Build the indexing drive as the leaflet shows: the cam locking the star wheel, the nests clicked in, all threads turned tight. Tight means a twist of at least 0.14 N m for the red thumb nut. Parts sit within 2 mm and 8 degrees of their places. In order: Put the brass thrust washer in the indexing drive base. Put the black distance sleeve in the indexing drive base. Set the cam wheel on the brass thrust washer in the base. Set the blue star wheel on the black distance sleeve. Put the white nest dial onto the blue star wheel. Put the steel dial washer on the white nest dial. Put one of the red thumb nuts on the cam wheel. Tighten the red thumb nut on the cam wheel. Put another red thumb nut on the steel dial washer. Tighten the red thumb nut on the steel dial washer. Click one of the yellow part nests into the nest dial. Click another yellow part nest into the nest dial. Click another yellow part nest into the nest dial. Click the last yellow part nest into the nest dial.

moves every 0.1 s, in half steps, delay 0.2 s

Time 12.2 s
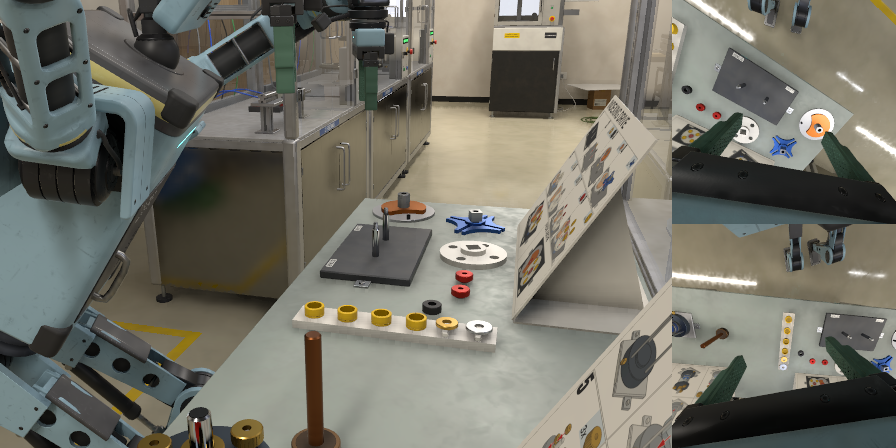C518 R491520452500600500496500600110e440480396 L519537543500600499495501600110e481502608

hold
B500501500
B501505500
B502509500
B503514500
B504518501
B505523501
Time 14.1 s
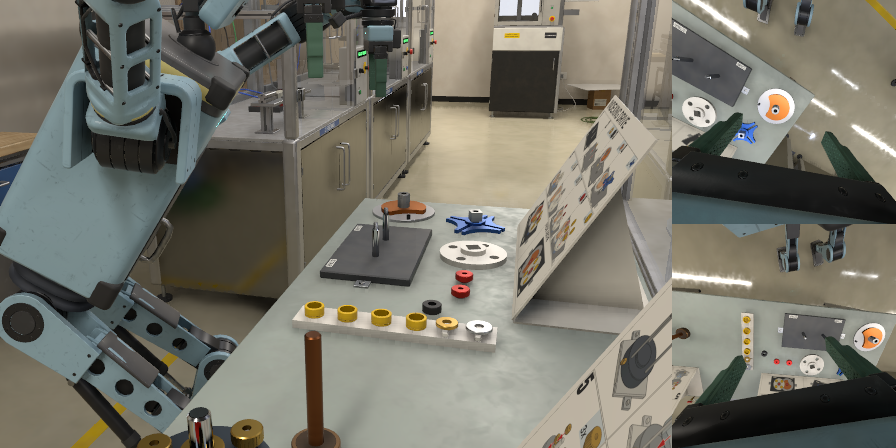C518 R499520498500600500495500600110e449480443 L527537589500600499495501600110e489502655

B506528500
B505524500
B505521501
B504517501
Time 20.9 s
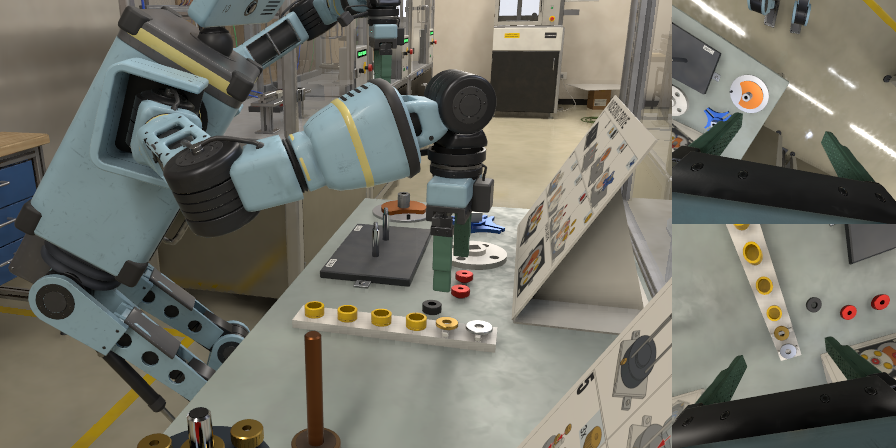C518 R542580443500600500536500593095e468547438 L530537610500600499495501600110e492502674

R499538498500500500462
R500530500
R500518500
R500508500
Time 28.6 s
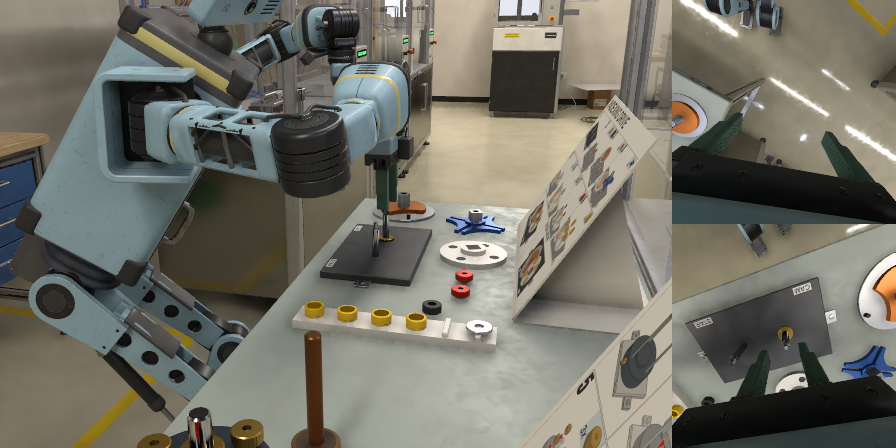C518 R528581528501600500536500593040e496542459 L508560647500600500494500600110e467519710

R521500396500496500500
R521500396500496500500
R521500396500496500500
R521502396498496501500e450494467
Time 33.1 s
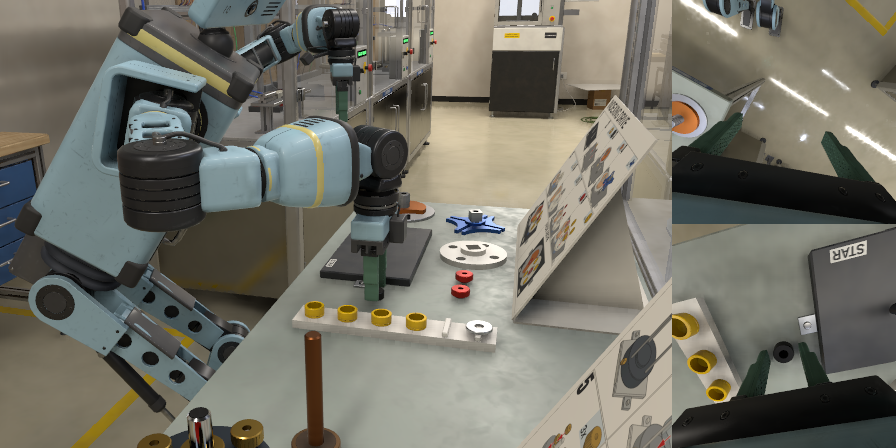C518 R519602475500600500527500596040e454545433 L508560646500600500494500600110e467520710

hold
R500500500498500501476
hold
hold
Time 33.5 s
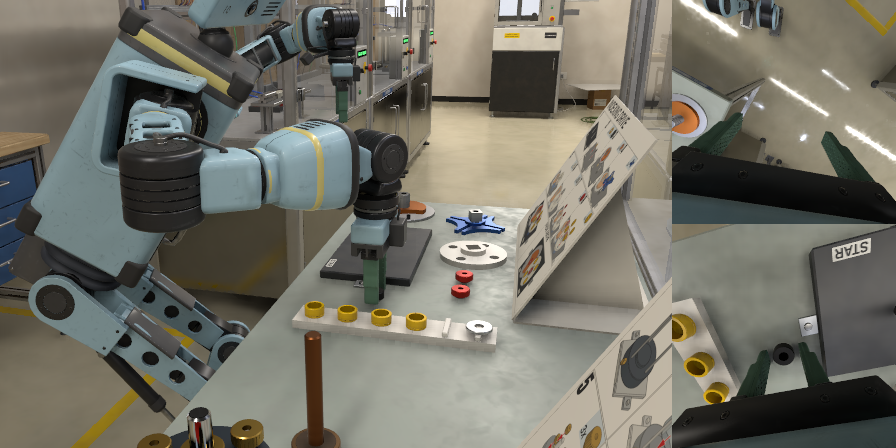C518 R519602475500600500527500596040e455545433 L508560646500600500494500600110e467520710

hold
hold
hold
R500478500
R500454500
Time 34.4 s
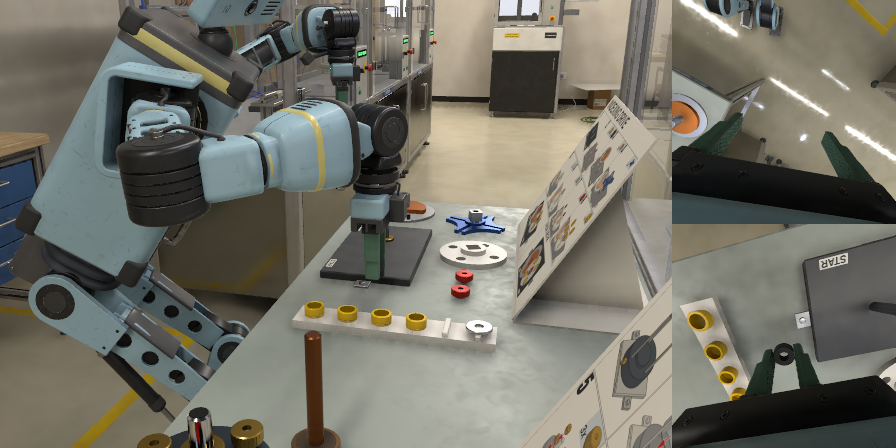C518 R519588477500600500527500596027e456542433 L508560646500600500494500600110e467519710

R506462590
R508486602e579494535
R508498602
R507502594
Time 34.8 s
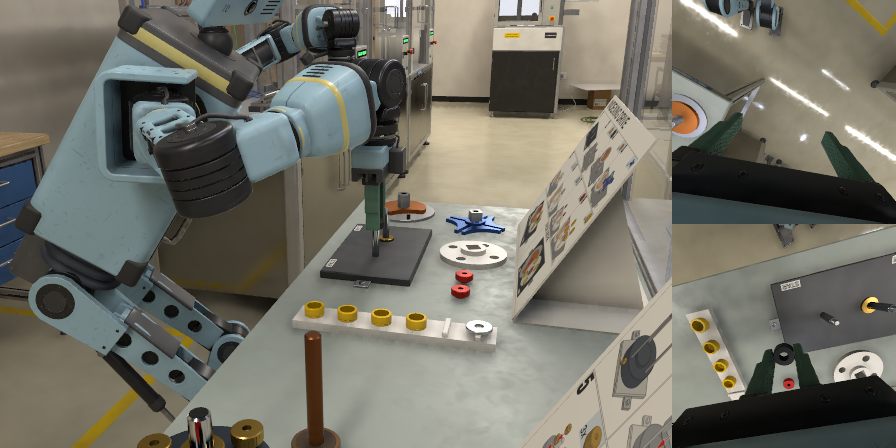C518 R521578495500600499527501596027e471541439 L508560646500600500494500600110e467519710

R503512566
R502520535
R502516512
R501506502
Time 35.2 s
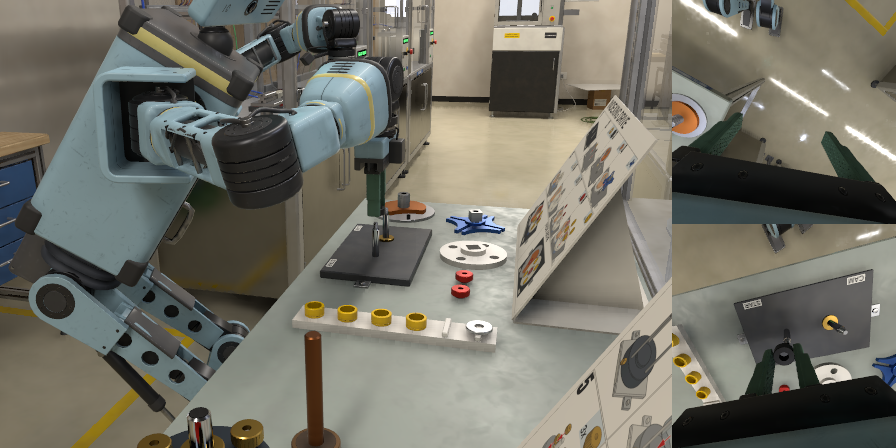C518 R522580509500600499527501596027e481541445 L509560647500600500494500600110e467519710

hold
hold
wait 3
R500508500
R498516501
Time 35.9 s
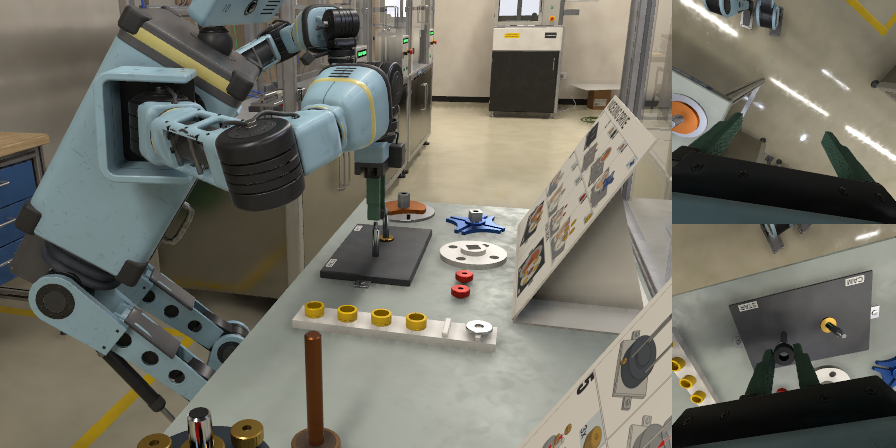C518 R522581510500600500527500596027e482542446 L508560646500600500494500600110e467519710

R498522501
R500522500
R500524500
R500526500
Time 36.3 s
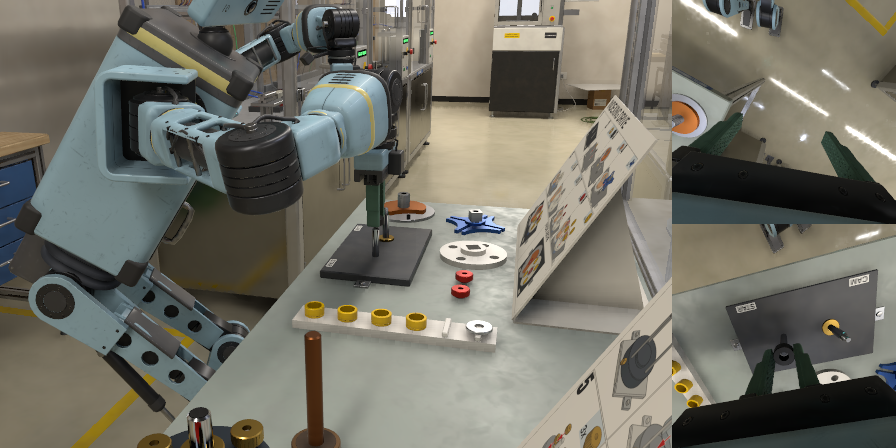C518 R522585510500600500527500596027e482544446 L508560646500600500494500600110e467519710

R500534500
R500540500
R500540500
R500534500
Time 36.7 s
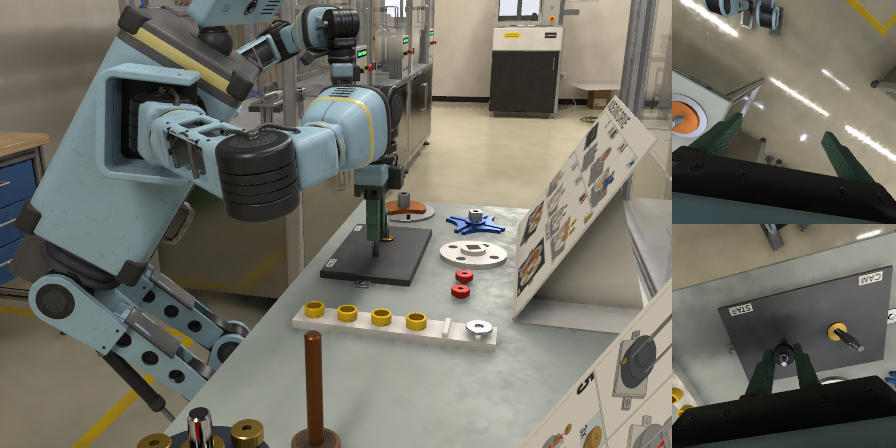C518 R522593510500600500527500596027e481547445 L508560646500600500494500600110e467519710

R500526500
R500516500
R500508500
hold
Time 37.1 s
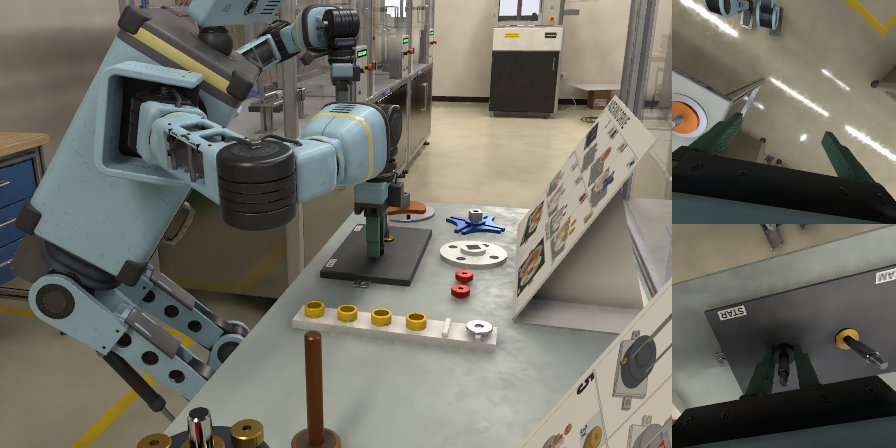C518 R522599510500600500527500596027e480549445 L508560646500600500494500600110e467519710

R500502500
hold
hold
R500502500500500500511
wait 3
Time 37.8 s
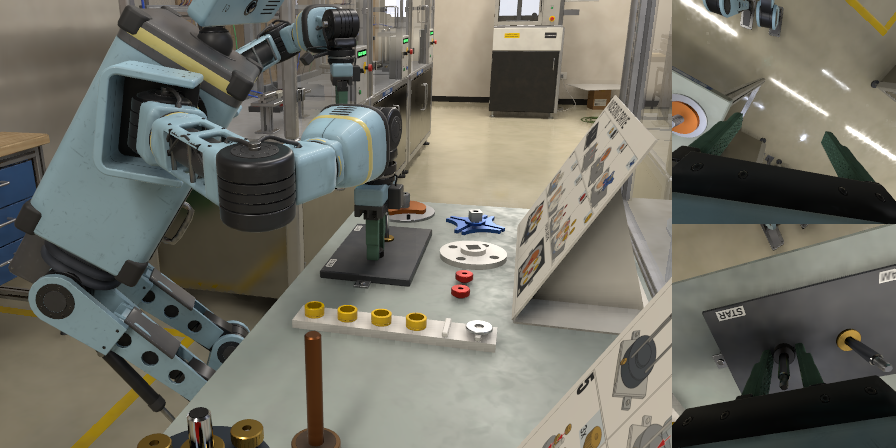C518 R522599510500600499527500596038e480549445 L508560646500600500494500600110e467519710

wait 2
R500480500
R500456500
R500428500e507468502
R501412502500504500500e509464503
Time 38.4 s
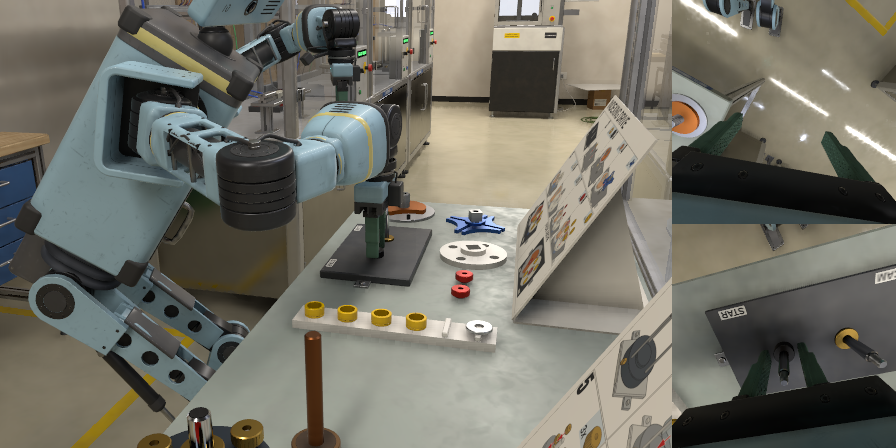C518 R522595510500600500527500596038e481548445 L508560646500600500494500600110e467519710

R503422511500518500500e519468513
R506448527501536502500
R512474547501562502500
R517490564500586500500
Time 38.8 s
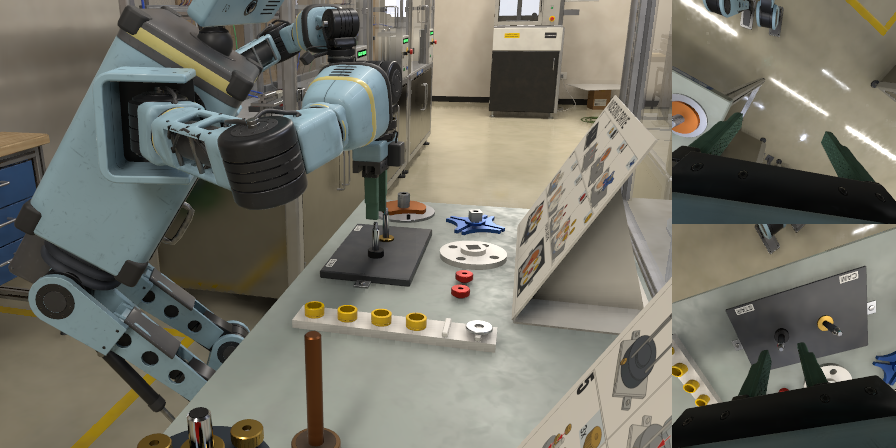C518 R522580512501600500536500593038e483542446 L508560646500600500494500600110e467519710

R519498570500596500500
R519500571501600502500e552490553
R519500571502600499500e548490556
R518500572502600499500e545490558
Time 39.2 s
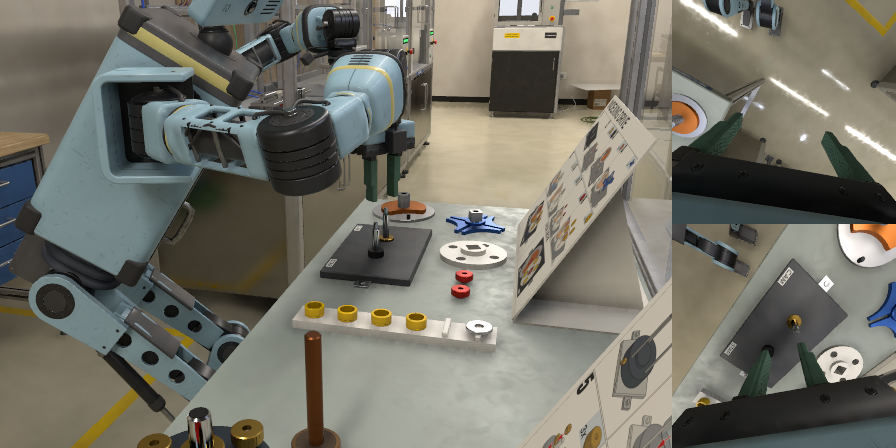C518 R527577527499600499589501545038e496539459 L508560646500600500494500600110e467519710

R518500572500598500500e540488557
R519500571500600500500
R520500573502600499500
R519502571502600499500
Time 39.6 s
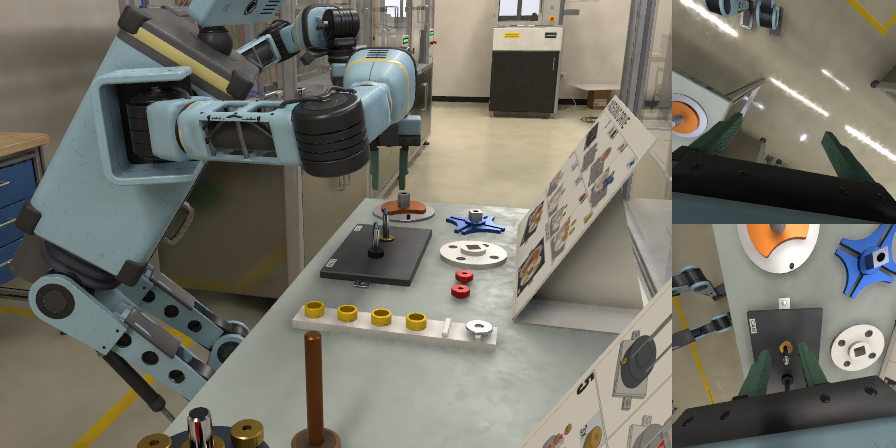C518 R531577543500600499596500472038e506537472 L509560646500600500494500600110e467519710

R519500571500600500500
R518500572500600500500
R518500572500598500500e522486566
R518500572500600500500e518482568
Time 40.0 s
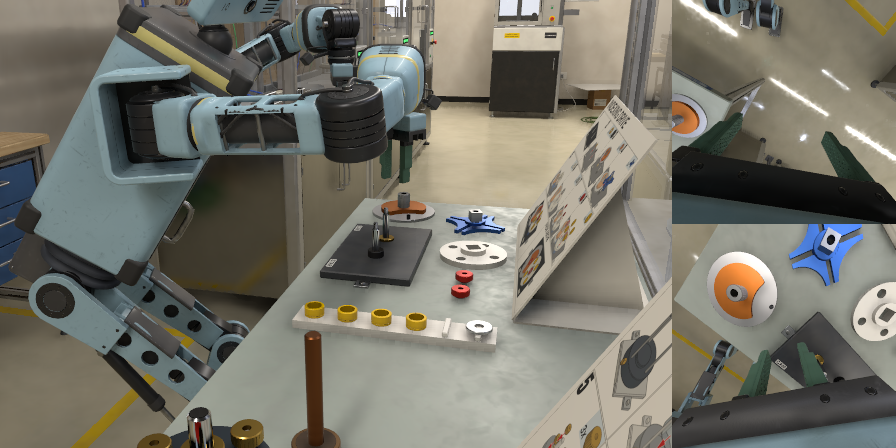C518 R535578559500600499551500414038e512536486 L508560646500600500494500600110e467519710

R519504571500600500500
R519508570502596499500
R515518556502578499500
R510524541500558500500
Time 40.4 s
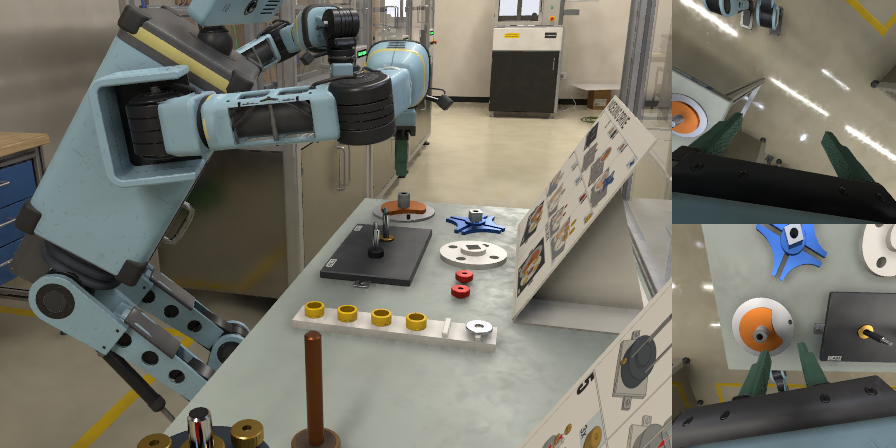C518 R539579574500600500480500402038e516533501 L508560646500600500494500600110e467519710

R506536527500538500500
R505542517500524500500
R502534508
R501520502
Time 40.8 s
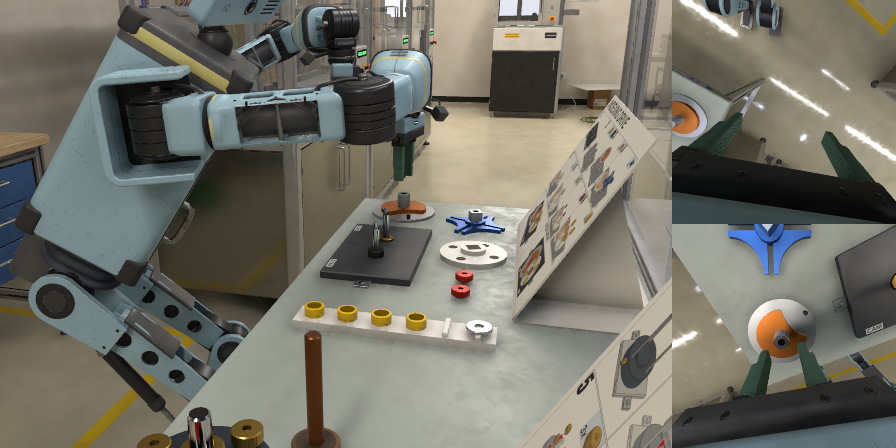C518 R541586581500600499449499414038e517537508 L508560646500600500494500600110e467519710

hold
hold
hold
R500500500
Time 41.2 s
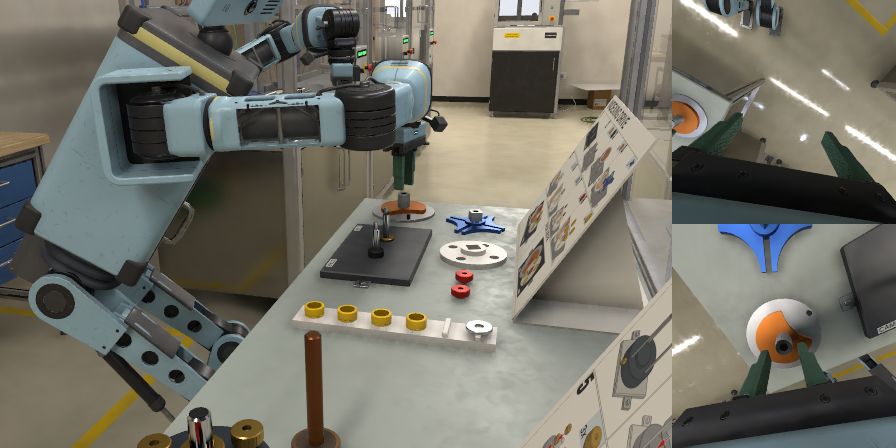C518 R541588581500600500449500414038e517538508 L508560646500600500494500600110e467519710

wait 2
R500516500
R502530499
R501534498
R501530498
R500524500
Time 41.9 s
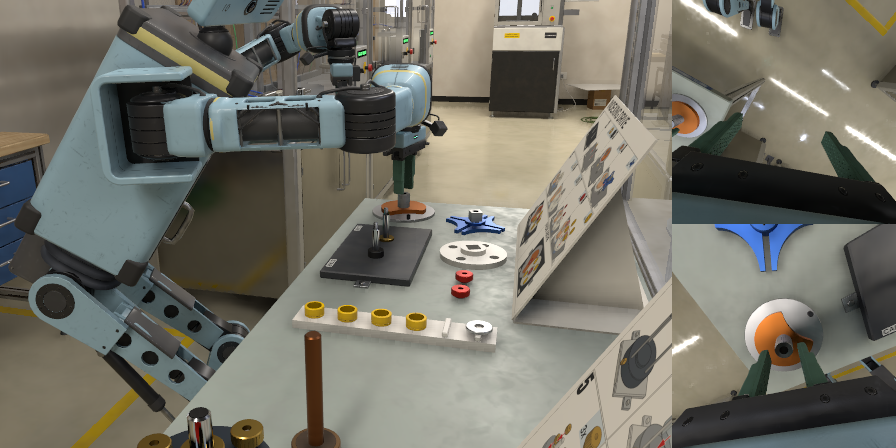C518 R541593581500600500449499414038e517541508 L508560646500600500494500600110e467519710

R500520500
R500512500
hold
hold
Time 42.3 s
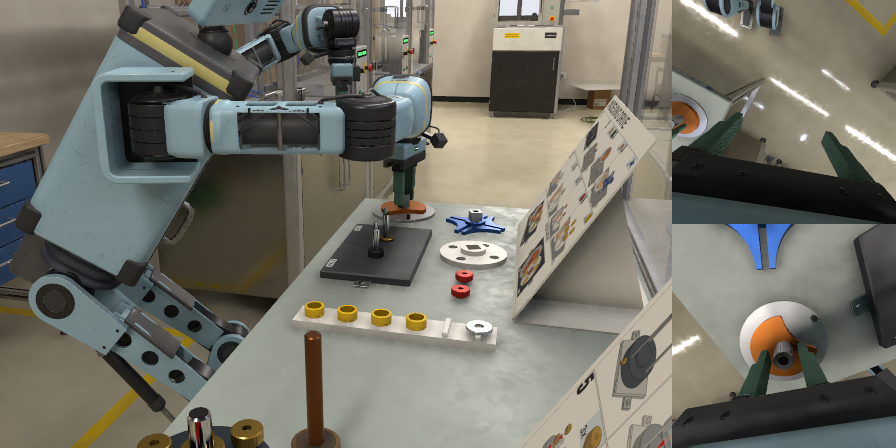C518 R541598581500600500449499414038e517543508 L508560646500600500494500600110e467519710

R500500500500502500476
hold
hold
hold
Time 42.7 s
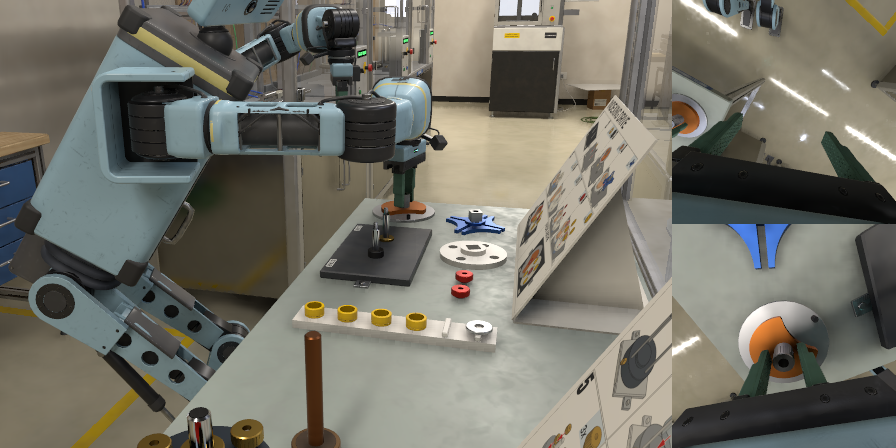C518 R541598581500600500448500414026e517543508 L508560646500600500494500600110e467519710

hold
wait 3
R500480500
R500458500500498500500
R499430498501494498500
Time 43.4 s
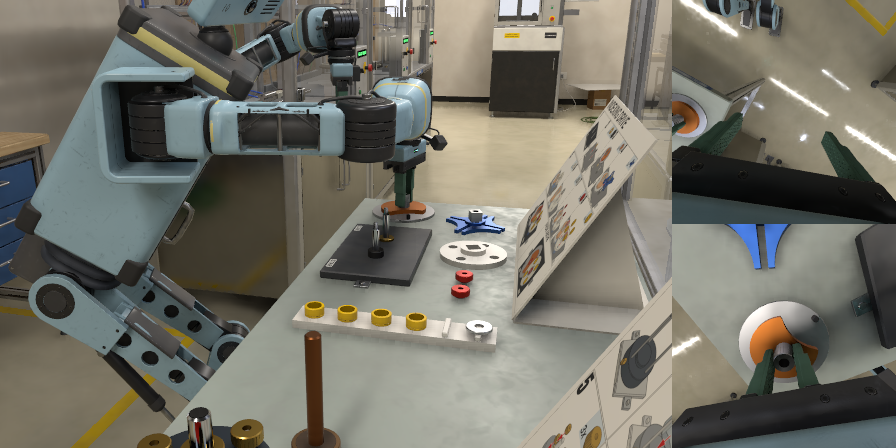C518 R541598581500600499448499414026e517543508 L508560646500600500494500600110e467519710

R496416495502488499500
R497426489500478500500
R497448482500468500500
R495466476500458500500
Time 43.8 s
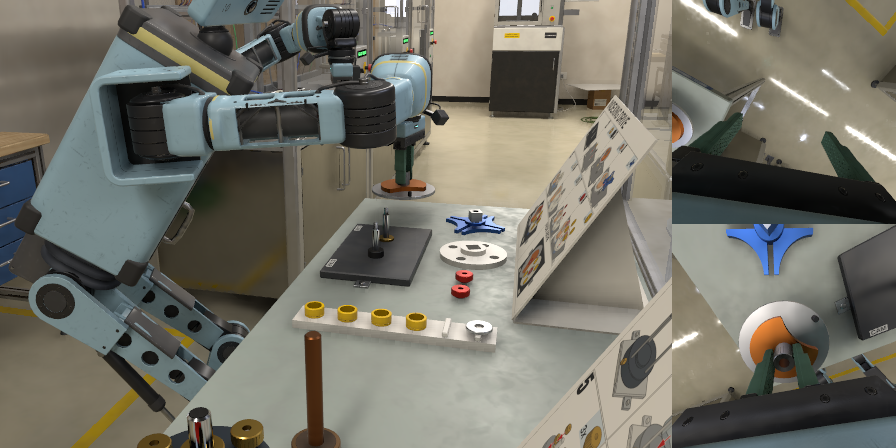C518 R541582580500600500457500410026e517535507 L508560646500600500494500600110e467519710

R494470473500446500500
R489476464499428498500
R486480454499412498500
R487486450500404500500
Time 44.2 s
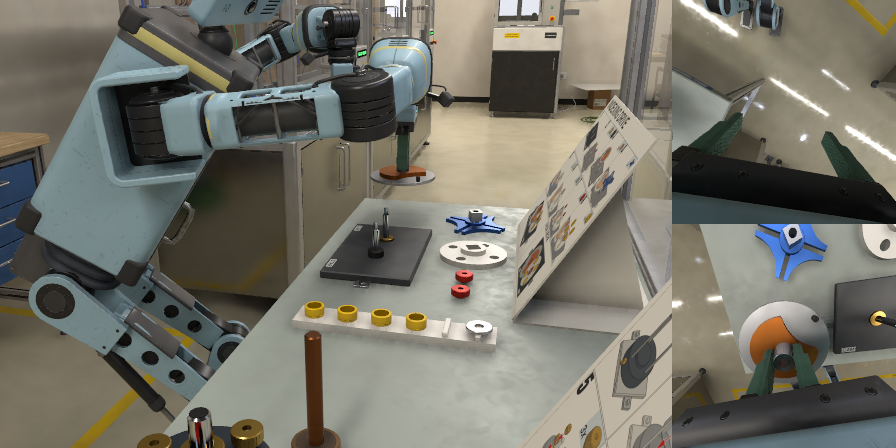C518 R539575574500600500497500400026e516533501 L509560647500600500494500600110e467519710

R487492450500404500500e489502451
R487496450498404501500e487502452
R487498450498404501500e486504452
R487496452500404500500
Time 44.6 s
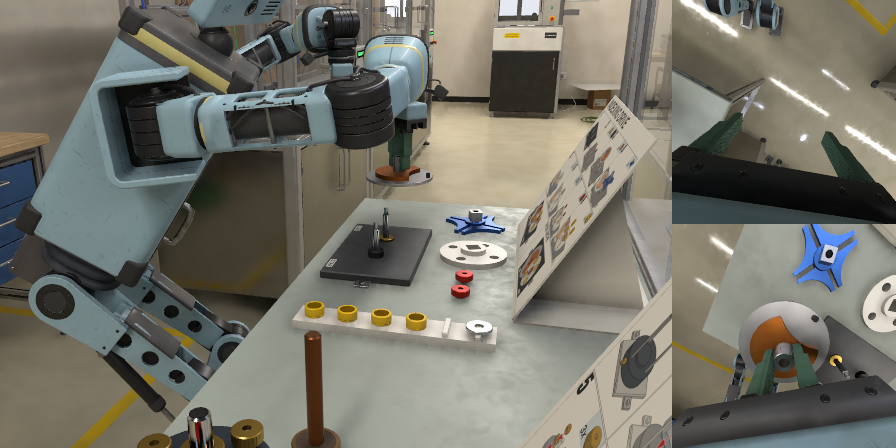C518 R536574562500600499565499424026e513534490 L509560646500600500494500600110e467520710

R485500450500402500500e481494449
R485498450500402500500e479488450
R487496450498404501500e477492453
R487496452498404501500 Le502504499
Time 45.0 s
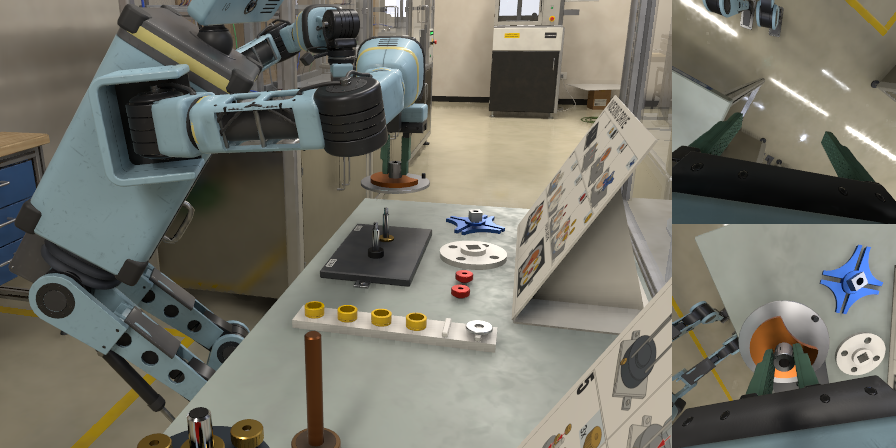C518 R533574552500600500599500487026e509533479 L509560646500600500494500600110e467519710

R487496452500402500500e480510460
R485500450498402501500e477510457
R487494450500402500500e472500456
R487500452498406501500
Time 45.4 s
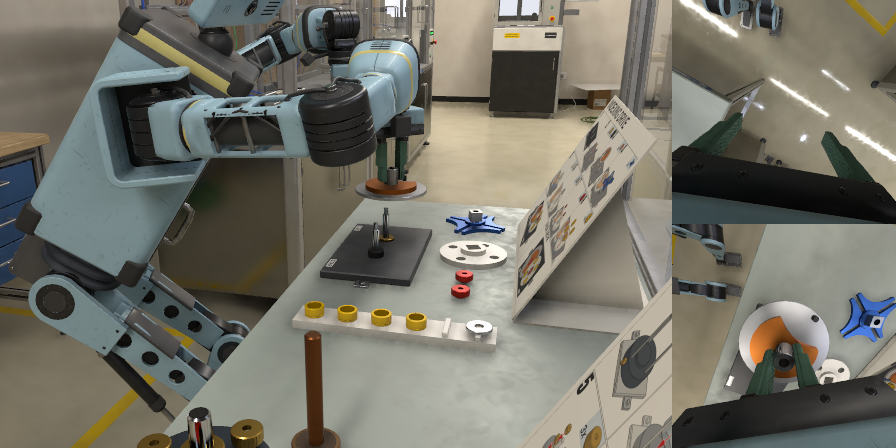C518 R530574541501600499582500557026e504535470 L509560646500600500494500600110e467520710

R489502455498412501500
R491510469498438501500
R495516483500464500500
R498510492500484500500
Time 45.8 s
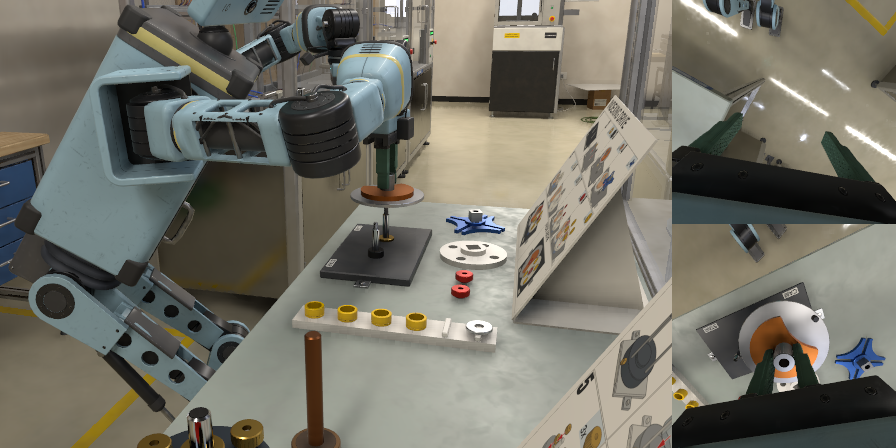C518 R528575531500600499534501594026e499537462 L509560646500600500494500600110e467520710

hold
hold
hold
hold
hold
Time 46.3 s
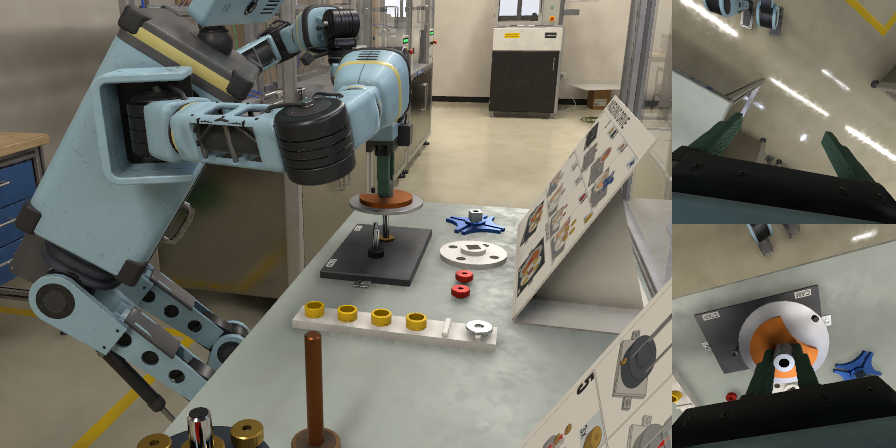C518 R527577530500600499527501596026e498538461 L509560646500600500494500600110e467520710

hold
R500506500
R500516500
R500522500
R500524500
R500530500
R500536500500502500500
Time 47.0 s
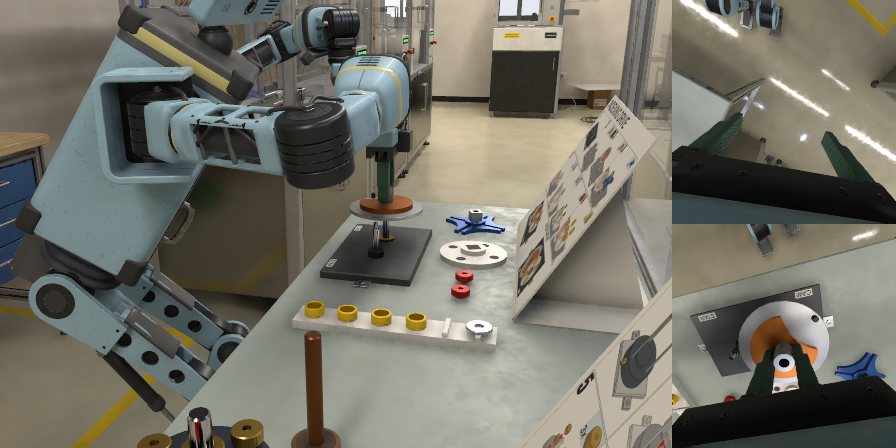C518 R528580530500600499527501596026e498540461 L509560646500600500494500600110e467520710

R500538500
R500536500
R500526500
R500518500
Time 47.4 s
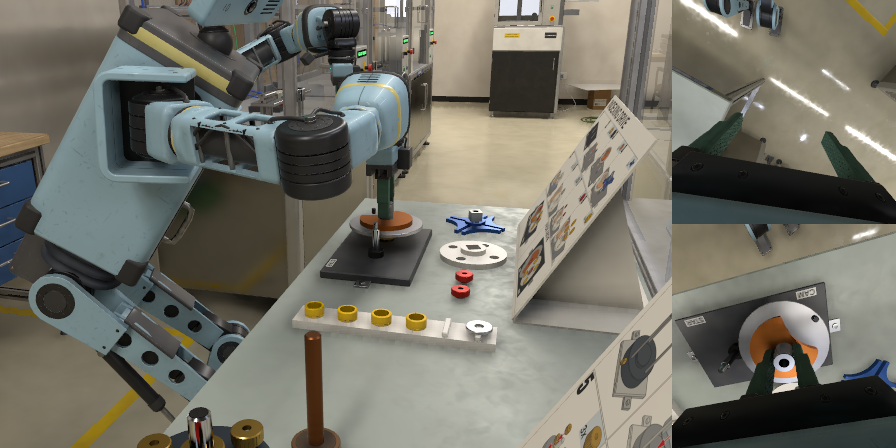C518 R528589530500600499528501596026e498545460 L509560646500600500494500600110e467520710

hold
R500500500
hold
hold
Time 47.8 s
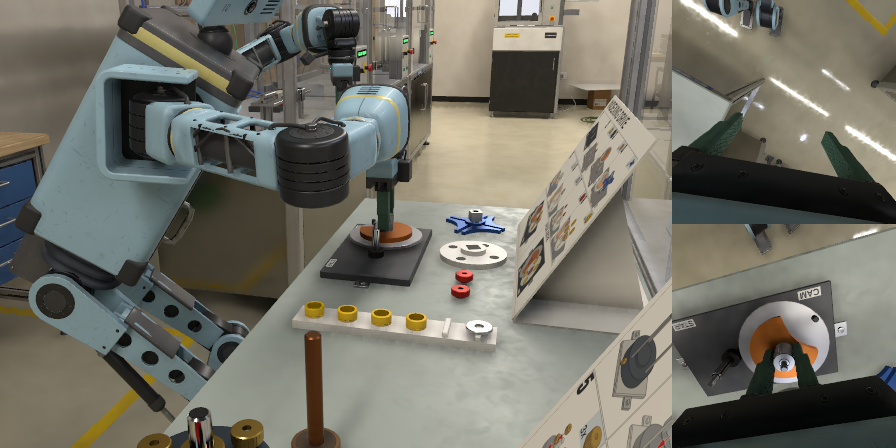C518 R528593530500600499528501596026e497546460 L508560646500600500494500600110e467520710

R500502500500500500510
hold
R500502500
hold
hold
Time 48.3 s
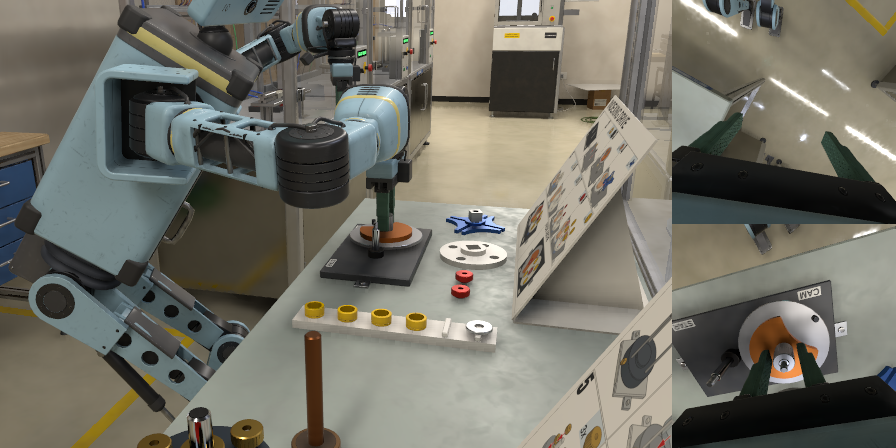C518 R528593530500600499528501596036e497546460 L508560646500600500494500600110e467520710

hold
R500480500e502484501
R501458502e502474499
R507432504500498500500e509468510
R520422511500494500500e517464522
R548446527500490500500e529472539
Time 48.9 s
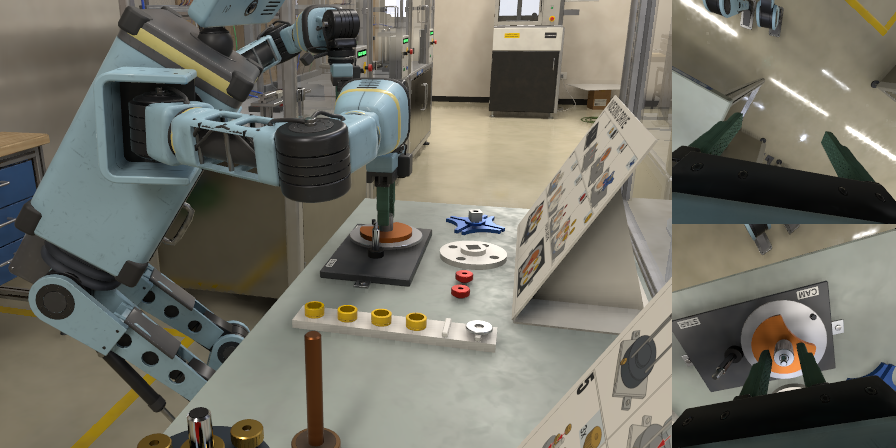C518 R528589531500600499528501596036e498543460 L508560646500600500494500600110e467520710

R576476544500484500500
R586498551501480502500
R590502554500480500500
R589500553500480500500
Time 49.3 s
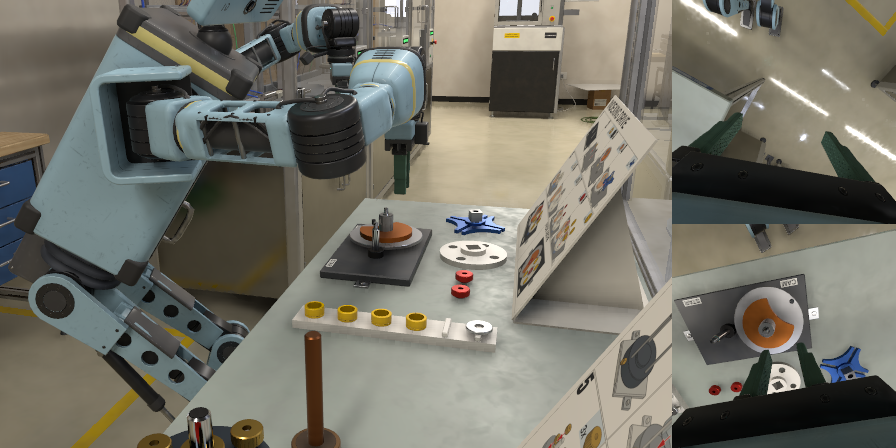C518 R540577538500600499519501598036e506538473 L508560646500600500494500600110e467519710

R591502554501480498500
R591506554501480498500
R588512551499482498500
R573528541499486498500
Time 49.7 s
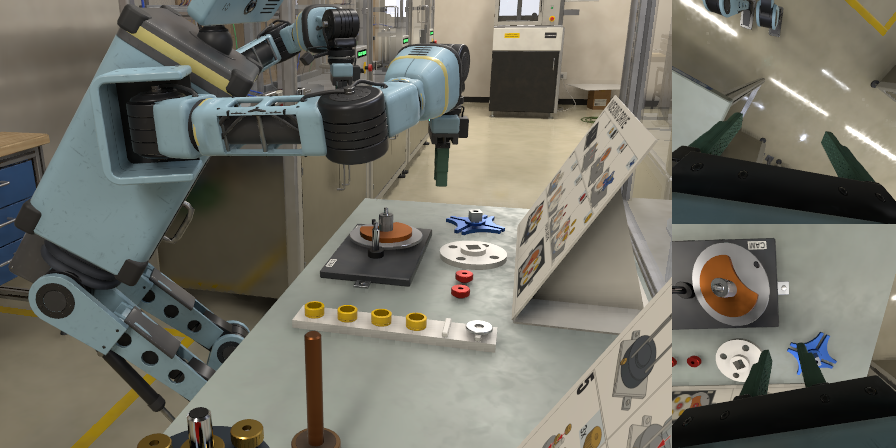C518 R559577549499600500504500600036e514537492 L508560646500600500494500600110e467519710

R553544530501488498500
R532554517
R517554507
R507540502499498498500
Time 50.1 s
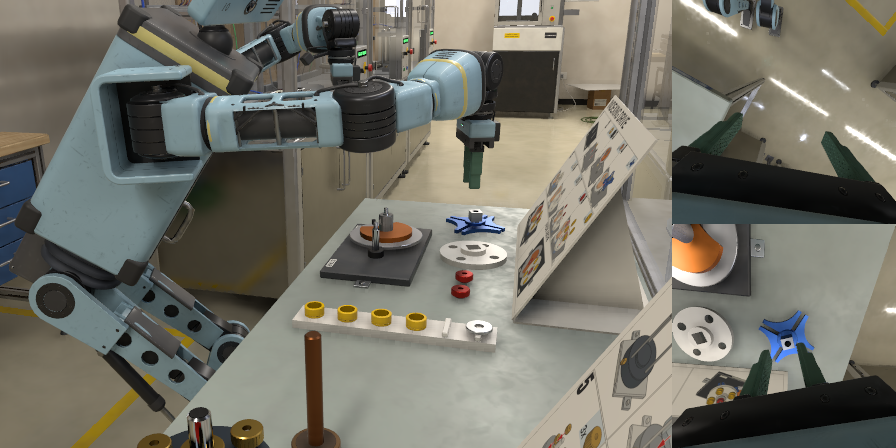C518 R572582556499600500494500600036e517538504 L508560647500600500494500600110e467519710

R502520499
hold
hold
R500500500
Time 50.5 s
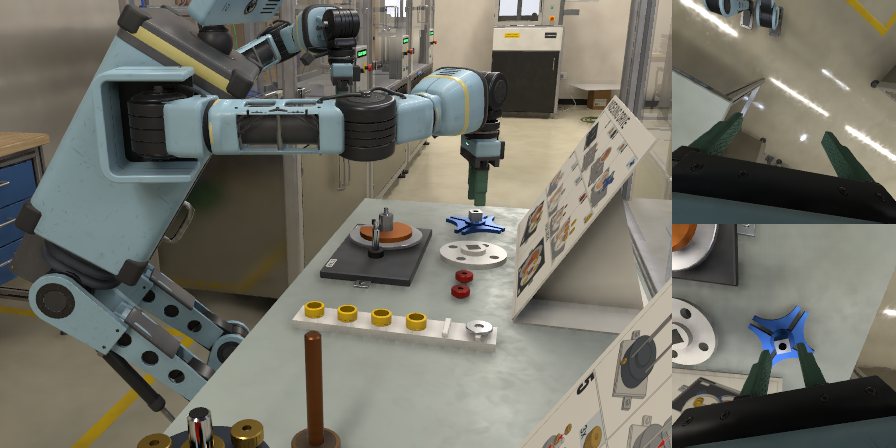C518 R574591557500600500493500600036e517542506 L508560646500600500494500600110e467519710

hold
hold
R499514498
R501526498
R501528498
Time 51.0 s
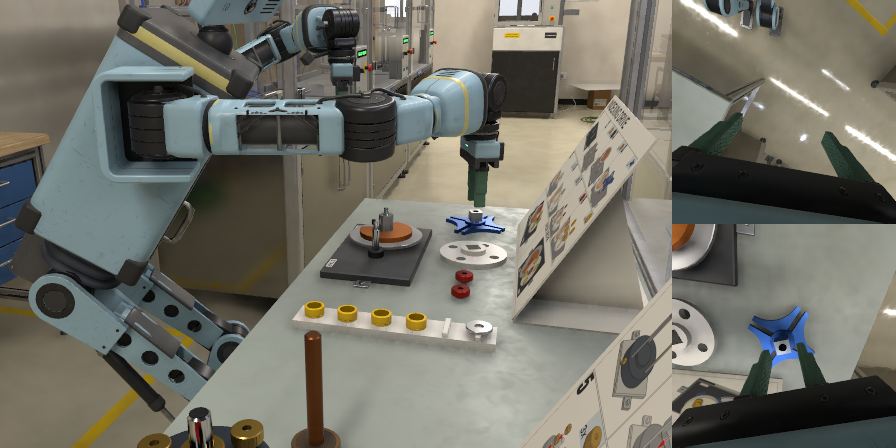C518 R574592557500600500493500600036e517542506 L508560646500600500494500600110e467519710

R499524498
R498520499
R500516500
hold
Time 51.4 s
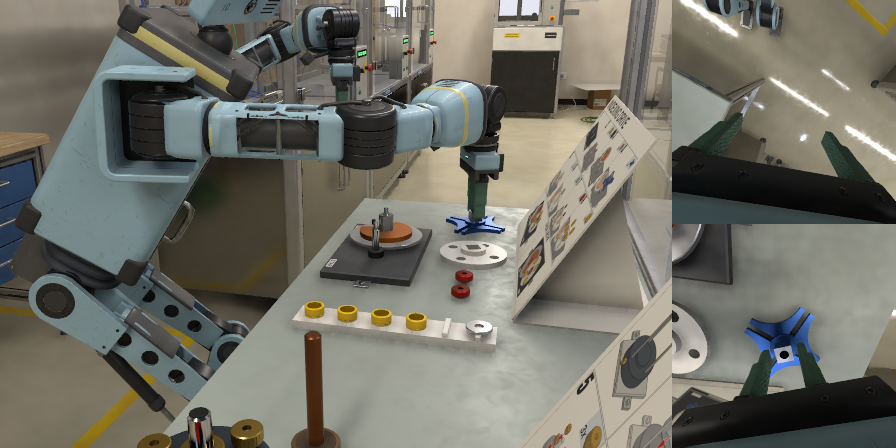C518 R574597557500600500493500600036e517545506 L508560646500600500494500600110e467519710

R501504502
R500500500500500500475
hold
R500500500
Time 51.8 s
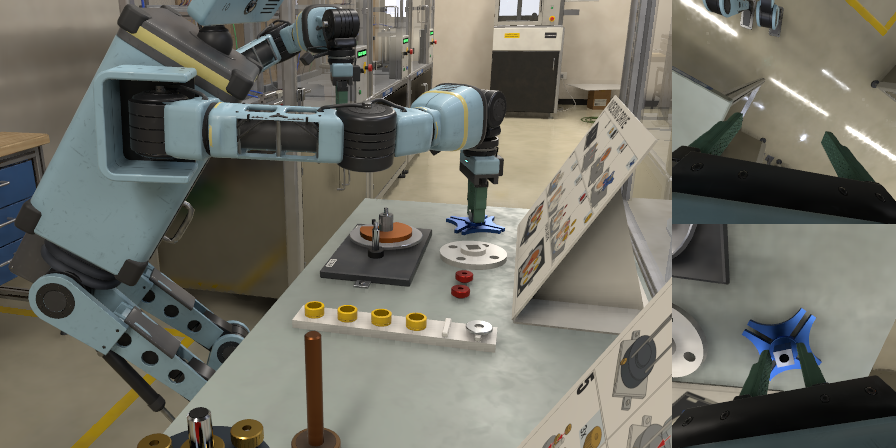C518 R574599557500600500493500600029e517546506 L508560646500600500494500600110e467519710

hold
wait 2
R500480500
R500456500
R497424497500502500500
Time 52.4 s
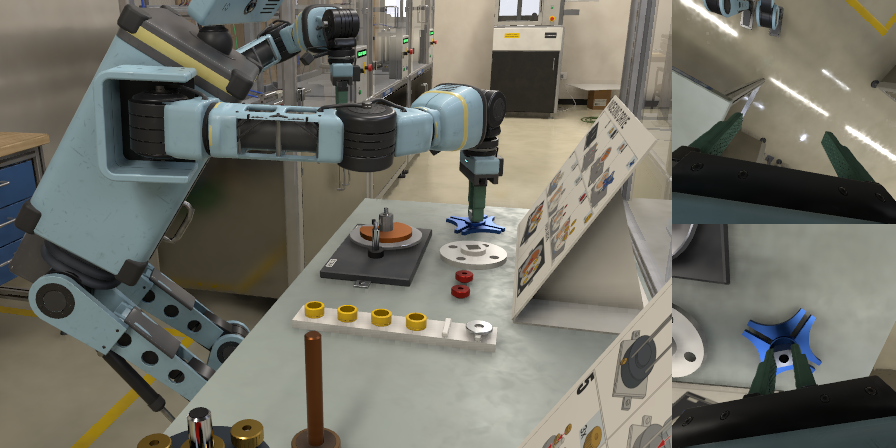C518 R574598557500600499493501600021e517545506 L508560646500600500494500600110e467519710

R486406489
R469408472500506500500
R448432453500510500500
R433462437500514500500
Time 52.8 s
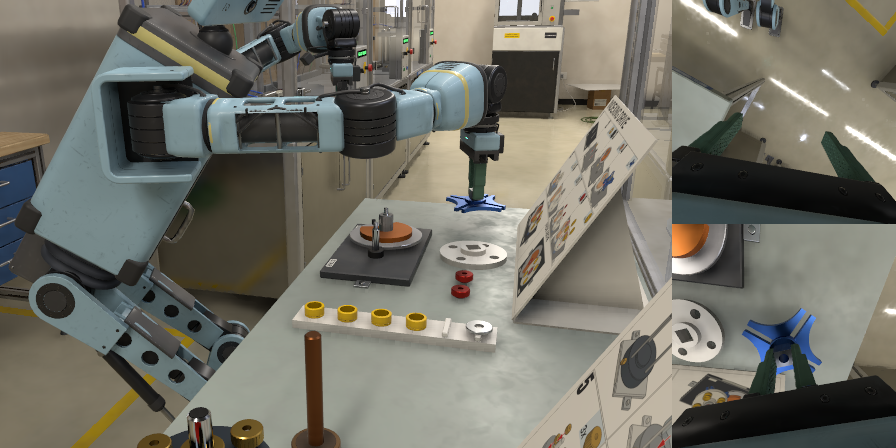C518 R573584556500600500494500600021e517539504 L509560647500600500494500600110e467519710

R422484428501514502500
R419498426501514502500
R417500427501516502500
R417500427501516502500e449500407
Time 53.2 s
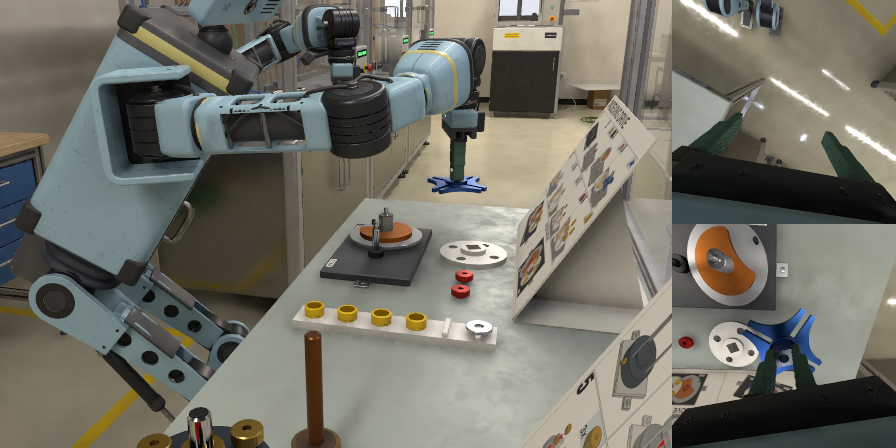C518 R558574542501600500504500600021e510537479 L509560646500600500494500600110e467519710

R417500427501516502500
R417500427499516502500
R419502426499516502500
R422502429501516502500
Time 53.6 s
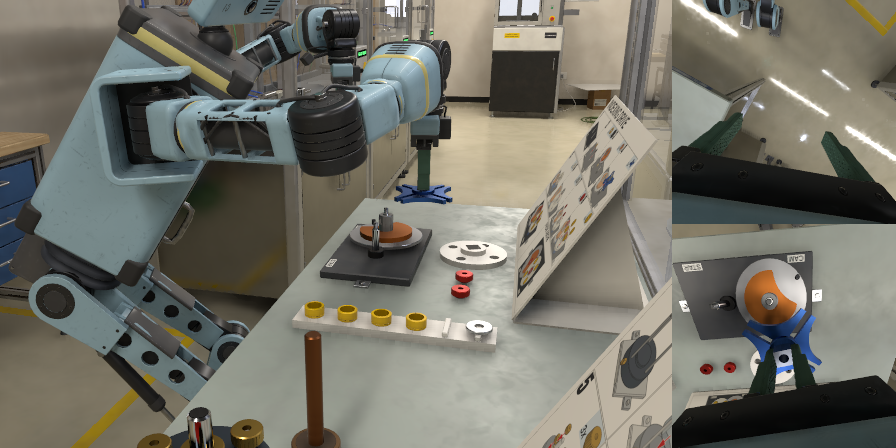C518 R540574526501600501516499599021e498537460 L508560646500600500494500600110e467520710

R428504436501514502500
R449512455501510502500
R472520477
R489516491
